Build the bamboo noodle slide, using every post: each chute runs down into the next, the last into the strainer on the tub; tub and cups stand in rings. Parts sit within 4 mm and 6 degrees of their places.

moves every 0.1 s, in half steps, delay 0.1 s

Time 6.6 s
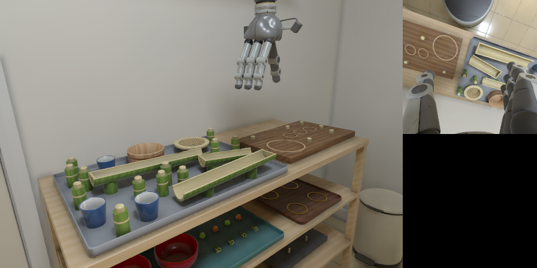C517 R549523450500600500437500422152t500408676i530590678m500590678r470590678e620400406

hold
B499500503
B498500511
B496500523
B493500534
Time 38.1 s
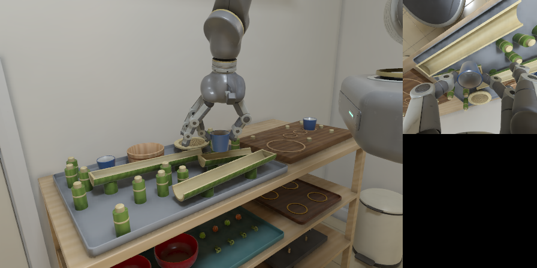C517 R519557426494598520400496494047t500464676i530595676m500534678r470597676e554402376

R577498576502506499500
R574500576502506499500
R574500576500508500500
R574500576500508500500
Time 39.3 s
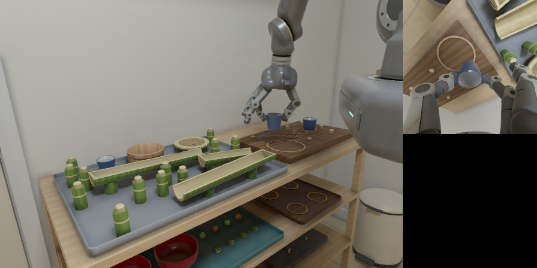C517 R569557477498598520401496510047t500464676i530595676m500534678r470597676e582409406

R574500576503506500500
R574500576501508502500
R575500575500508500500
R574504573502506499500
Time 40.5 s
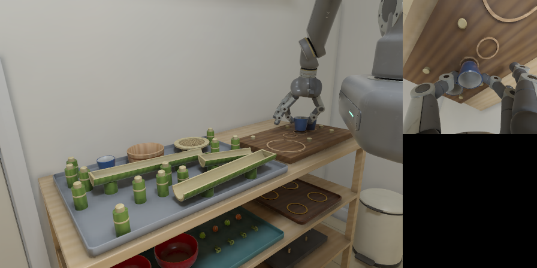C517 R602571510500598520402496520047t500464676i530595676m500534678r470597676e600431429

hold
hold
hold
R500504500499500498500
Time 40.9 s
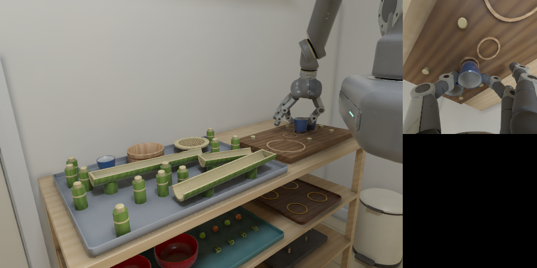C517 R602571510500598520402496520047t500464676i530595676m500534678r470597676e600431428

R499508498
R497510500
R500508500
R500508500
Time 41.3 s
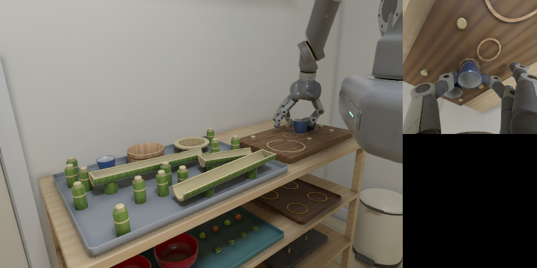C517 R602573510500598520402496520047t500464676i530595676m500534678r470597676e599433430

R500508500
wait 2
Rt500506499m500491498
Rt500502500m500497500
Rt500499500m500501500
Rt500498500m500502500
R500502500t500497500m500503500
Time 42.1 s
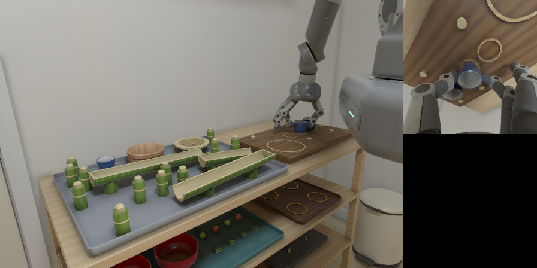C517 R602574510500598520402496520050t500462676i530595676m500536678r470597676e599433430

Rt500496500m500504500
Rt500494500i500514492m500506500r500513492
Ri500517491r500517490
Ri500517490r500516490
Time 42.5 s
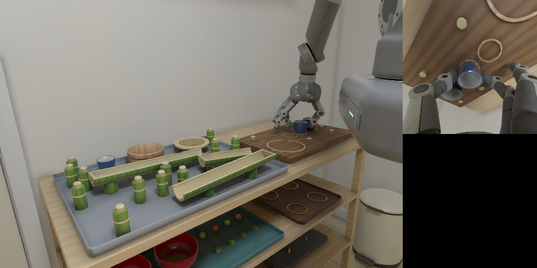C517 R602574510500598520402496520059t500458676i530602673m500540678r470604672e599433430

Ri500514490r500515489
Ri500513490r500511491
Rr500508493
Ri500506495
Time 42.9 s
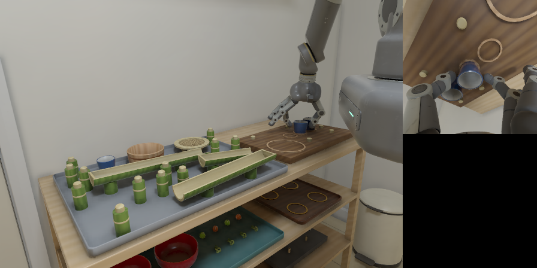C517 R602574510500598520402496520063t500456676i530621660m500542678r470621660e599433430

Rr500502498
hold
R500494500
R500470500
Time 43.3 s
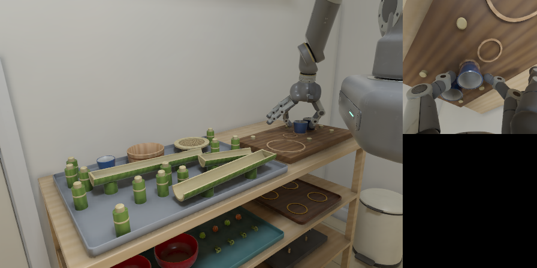C517 R602574510500598520402496520063t500456676i530624657m500542678r470624657e599433430

R500442500t500497500m500503500
R499416498498500501500
R495404494
R476418476498508501500
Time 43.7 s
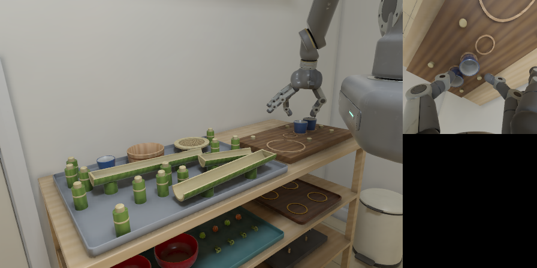C517 R601557510500598520402496520067t500454676i530624657m500545678r470624657e599424422

R452442454498516501500
R434470439498520501500
R425492432497522503500
R423500429497522503500
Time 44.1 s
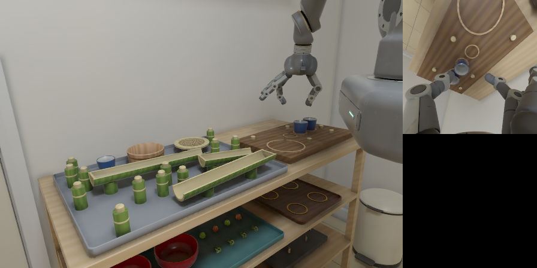C517 R588549497501598519406494534068t500453676i530624657m500545678r470624657e589414412

R424500428497522503500
R422500425497522503500
R423500426498522501500
R423500429498524501500
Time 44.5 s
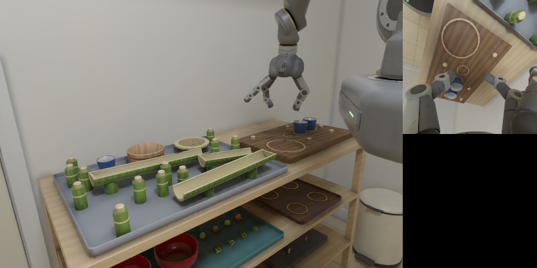C517 R571549481503598518414493550068t500453676i530624657m500545678r470624657e578408403

R421500431497524503500
R418500433497522503500
R415500436500522503500
R414500440500522503500
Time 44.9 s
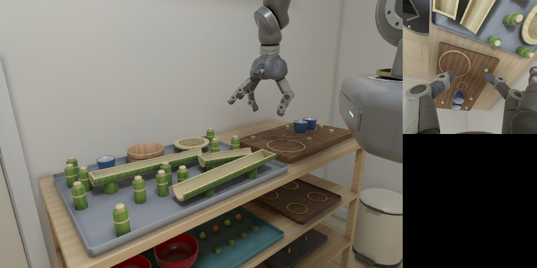C517 R553549466504598517424492565068t500453676i530624657m500545678r470624657e568405394

R412500444500524503500
R409500447500524503500
R407502451497522503500
R404500456497522503500
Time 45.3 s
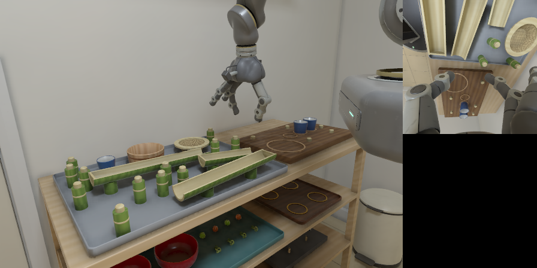C517 R533549454505599516438491578068t500453676i530624657m500545678r470624657e557405387

R402500460500522503500
R400500464501522504500
R400500470501522504500
R398500474500522503500
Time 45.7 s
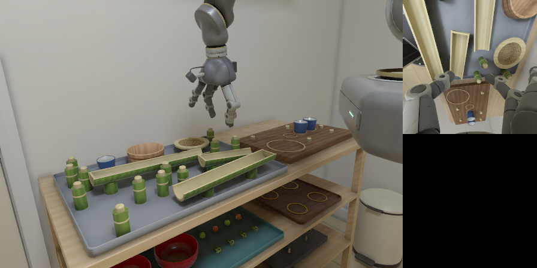C517 R514549447505599516451489586068t500453676i530624657m500545678r470624657e549407382

R397500478500522503500
R395500483503520503500
R396500487503520503500
R396500490500520503500
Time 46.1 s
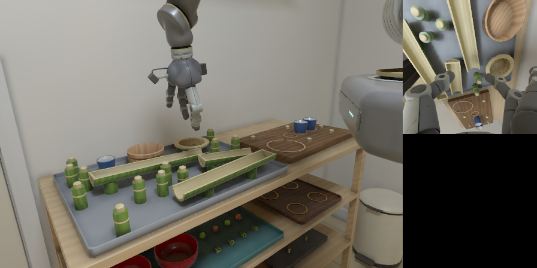C517 R488549442507599515468487594068t500453676i530624657m500545678r470624657e534414378

R396500493500520503500
R395500495503520503500
R395500495503520503500
R394500494501520504500
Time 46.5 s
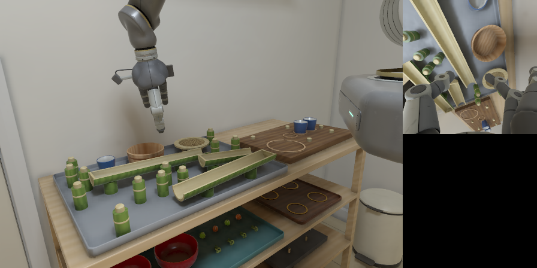C517 R465549441508599515484487598068t500453676i530625657m500545678r470624657e521425377

R394500494501520504500
R395500495503518503500
R397502494503518503500
R400510494503518503500
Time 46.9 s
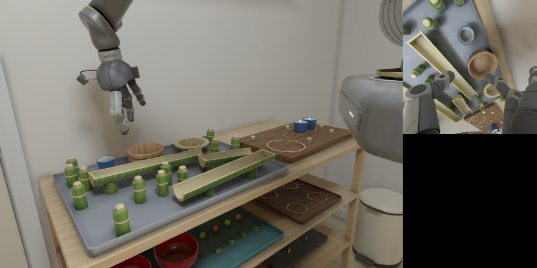C517 R444549439509599515498486599068t500453676i530624657m500545678r470624657e512436377

R410520496503518503500
R439544497503512503500
R472568501
R491570502
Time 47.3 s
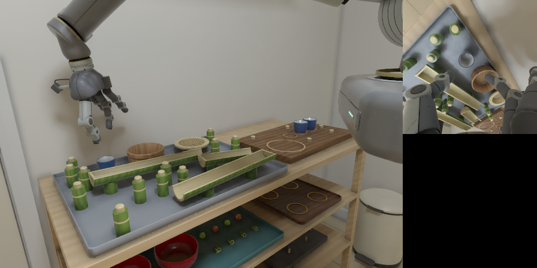C517 R427559438510598515509484598068t500453676i530625657m500545678r470624657e501460379

R498558504500500503500
R500532503
R500510500
hold
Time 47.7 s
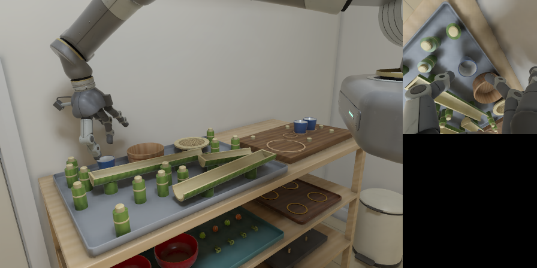C517 R427567438509599515510484598068t500453676i530625657m500545678r470624657e500464380

hold
R501524502
R501546502
R501554502
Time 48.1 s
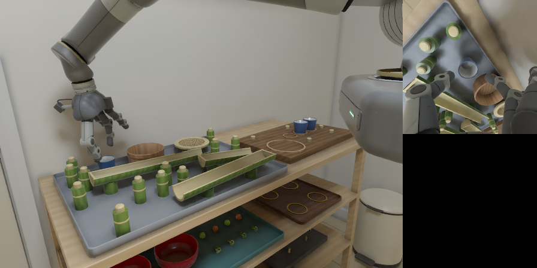C517 R427572438509599515509484598068t500453676i530625657m500545678r470624657e500467381

R498546501
R501528502
R500508500
hold
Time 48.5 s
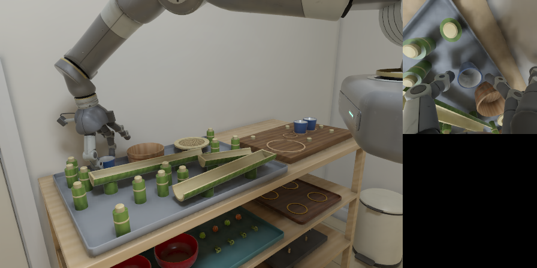C517 R427579439509599515509484598068t500453676i530625657m500545678r470624657e499471382

Rt500504500m500496500
Rt500512500m500488500
Rt500512500m500488500
Rt500503500m500498500
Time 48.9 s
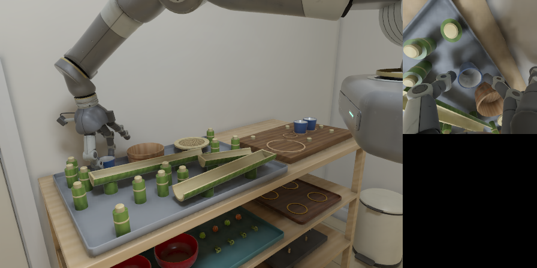C517 R427578439508599515509484598051t500461676i530625657m500536678r470624657e499471381

Rt500502499i500498502m500496499r500498502
Rt500505499i500494505m500491498r500495504
Rt500507498i500493506m500488497r500493506
Ri500492506m500490498r500492506
Rt500509498i500492506m500489498r500492506
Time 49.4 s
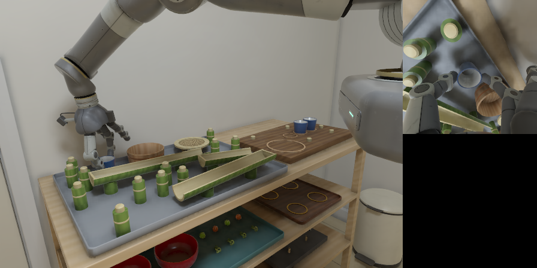C517 R427578439508599515509484598049t500462676i530619662m500535677r470619662e499471381

Ri500492506r500492506
Ri500492505r500492505
R501494502i500492505r500492505
R503470500i500492505r500492505
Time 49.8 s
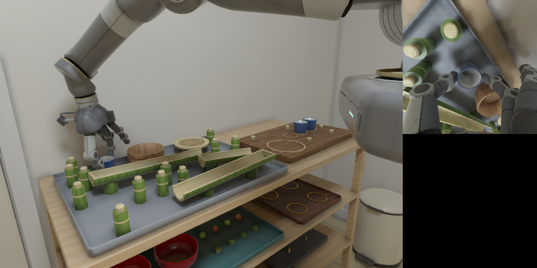C517 R427578439508599515509484598049t500463675i530609669m500535678r470609669e499470381

R508442501i500492505r500492505
R525420505i500492504r500492504
R545414509i500493503r500493504
R568428515i500495502r500494503
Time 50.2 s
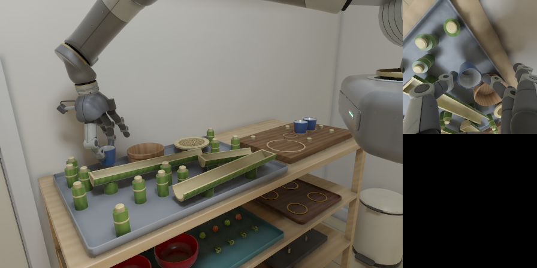C517 R431565440508599515509484598049t500463675i530599674m500535678r470599674e503455379

R588450519
R599474520
R603490522
R605498523
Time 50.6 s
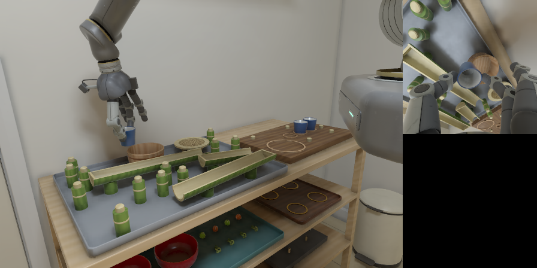C517 R450556443508599515509484598049t500463675i530596676m500535678r470595676e512437378

R606498522
R606498522
R605500523
R602500526497502500500
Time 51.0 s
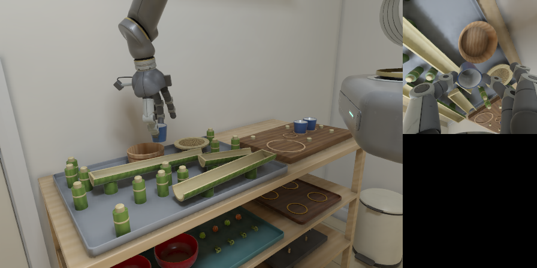C517 R474556448508599515509484598049t500463675i530596676m500535678r470595676e522426380

R602500526
R603498527
R603498530
R601500531
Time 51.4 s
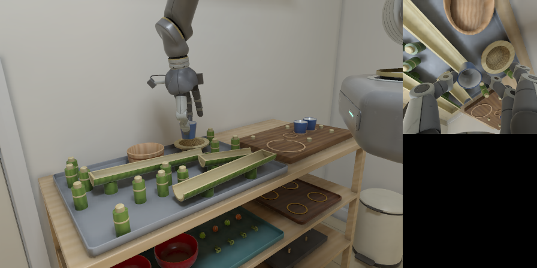C517 R497555455507599514510485598049t500463675i530596676m500535678r470595677e532419385

R601500534499500498500
R600500536
R599500538
R598500540
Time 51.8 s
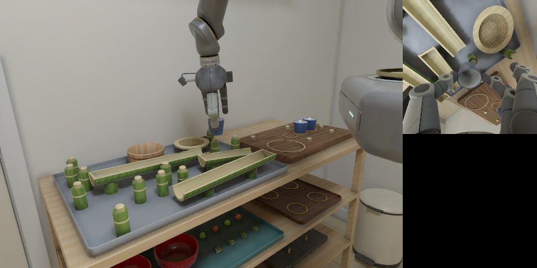C517 R519556462508599514510486599049t500463675i530596676m500535678r470595677e541415391

R596498544
R596498547
R594498548
R593500549
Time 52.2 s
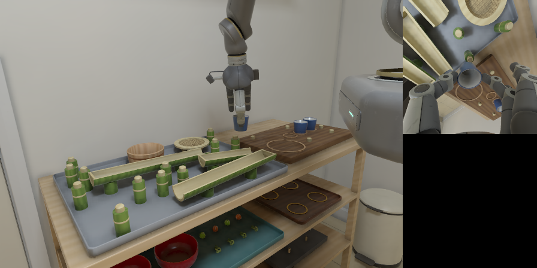C517 R541556472508599513510486599049t500463675i530596676m500535678r470595677e551414399

R593500552
R591500553
R591498553500500500500
R592500555
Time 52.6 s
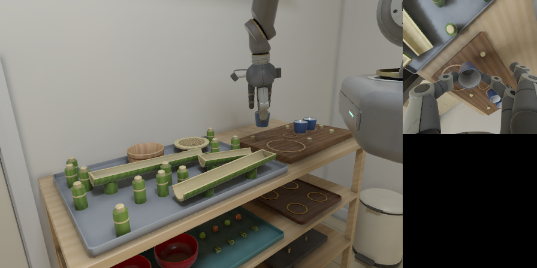C517 R558556482508599513510486599049t500463675i530596676m500535678r470595677e558415406

R591504553
R586514550500500500500
R576524545
R559536534500500500500
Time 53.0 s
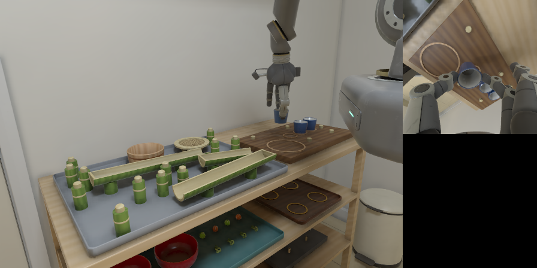C517 R581558496508599512510487599049t500463675i530596676m500535678r470595677e570421418

R539544524
R522548513
R510544505
R504526502
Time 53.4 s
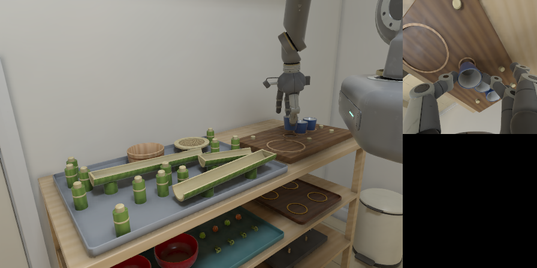C517 R588568500507599512510487599049t500463675i530596676m500535678r470595677e573428425

R500508500
hold
hold
hold
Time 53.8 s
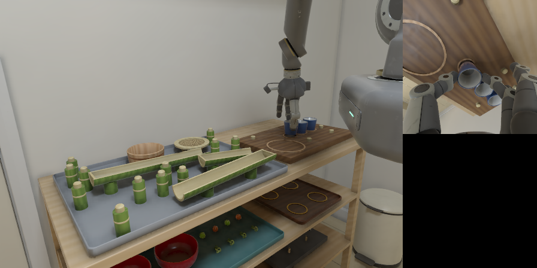C517 R589570501508599512510487599049t500463675i530596676m500535678r470595677e573429426

R499502498
R497506497501500502500
R499510498
R502510499
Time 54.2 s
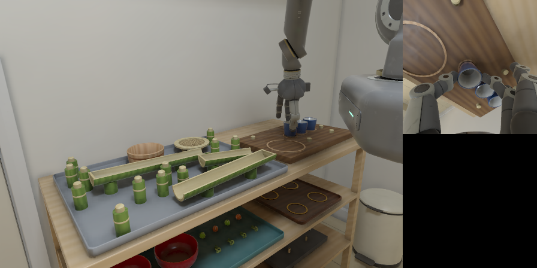C517 R588571500507599513510486599049t500463675i530596676m500535678r470595677e574429426

R500510500
R500508500
R500504500
hold
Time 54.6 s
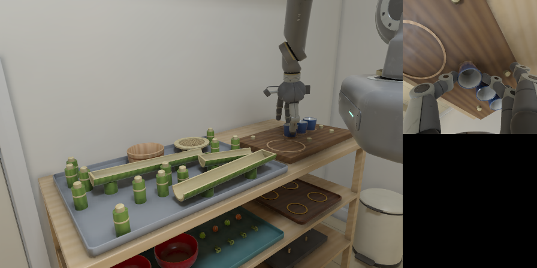C517 R588573500507599513510486599048t500463675i530596676m500535678r470595677e574430427

hold
Rt500504499m500494499
Rt500499500m500499500
Rt500498500m500501500
Rt500497500m500503500
Rt500497500m500504500
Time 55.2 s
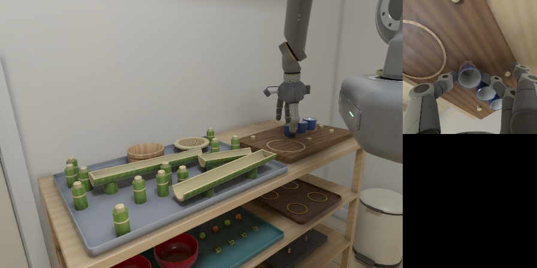C517 R588573500507599513510486599053t500460676i530596676m500537678r470595677e574430427

Rt500495500i500508496m500506500r500509496
Ri500516491r500517491
R500500500i500517490r500521487
Ri500516490r500518487
Ri500512491r500512491
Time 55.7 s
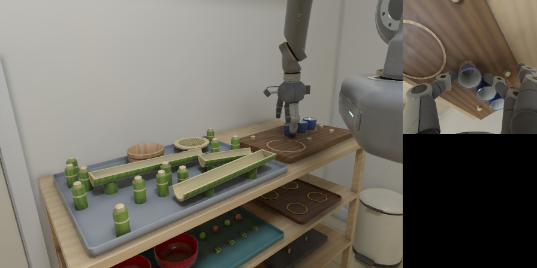C517 R588573500507599513510486599062t500456675i530611667m500542678r470613666e574430427

Ri500510492r500508493
Rr500504496
Ri500504497r500503498
hold
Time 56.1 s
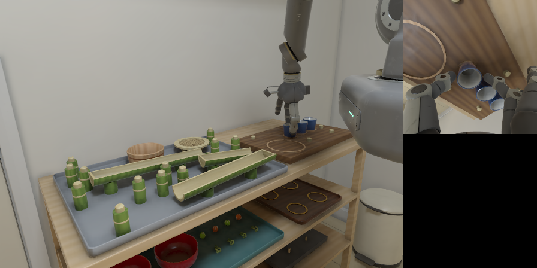C517 R588573500507599513510486599063t500456675i530623658m500542678r470623658e574430427

hold
R496474498
R486448493499502498500t500504500m500496500
R459442480499506496500t500505500m500495500
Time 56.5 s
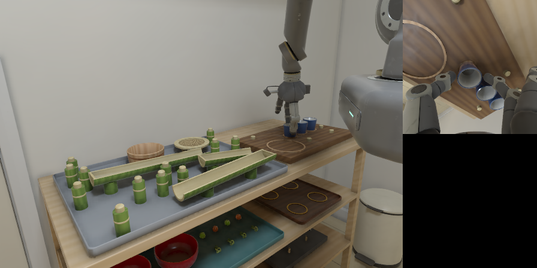C517 R588570500507599513510486599063t500456675i530625657m500542678r470624657e573427424

R428454469497508497500
R412474462496510495500t500505500m500495500
R408492461495512494500t500505500m500495500
R405500458495512494500
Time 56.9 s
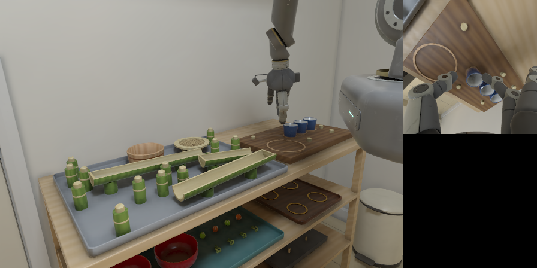C517 R572561493510599511516488598051t500461676i530624657m500536678r470624657e559423415

R404500459495512494500t500502500m500497500r500499501
R407500459496512495500t500505499i500497503m500492498r500495505
R407500459496510495500t500501500i500500499m500498500r500501500
R407502459495510497500t500504499i500499501m500495499r500498501
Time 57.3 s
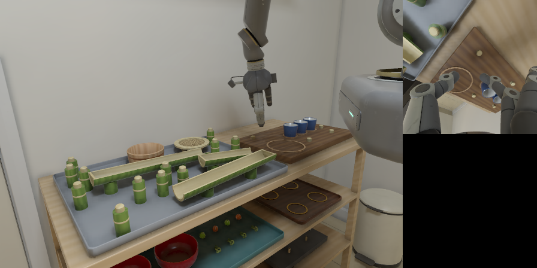C517 R551561484515599507525490596041t500465675i530623658m500530677r470622659e545424408

R407502459495512497500t500500501i500503497m500503501r500502498
R407500459495512494500i500505496r500503497
R407500459495510494500r500505496
R407504459495510497500i500502498r500505496
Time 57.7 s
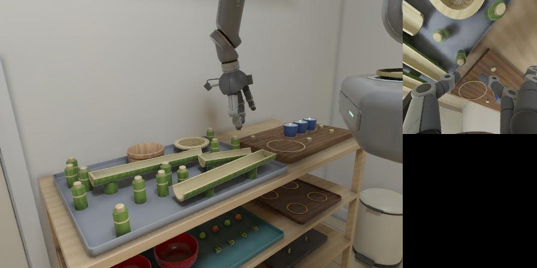C517 R531561474519598502533492594042t500466676i530624658m500531678r470621660e533428401

R413506464496510498500r500503497
R434516473496508498500
R457522481496504498500
R481516490497502500500r500503497
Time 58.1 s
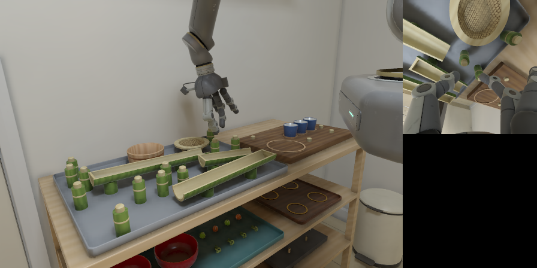C517 R514564467521598497540494592043t500466676i530625657m500532678r470622659e525433398

hold
R500500500
R500500500
R500504500
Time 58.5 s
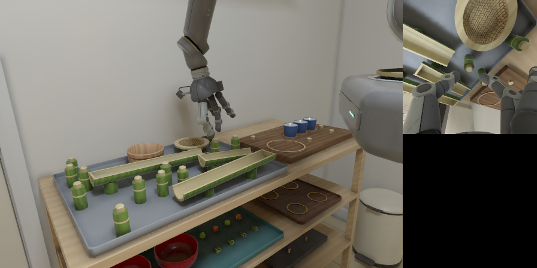C517 R512565466521598497540495591043t500466676i530625657m500532678r470622659e525434398

R500524500
R500546500
R500554500
R500548500
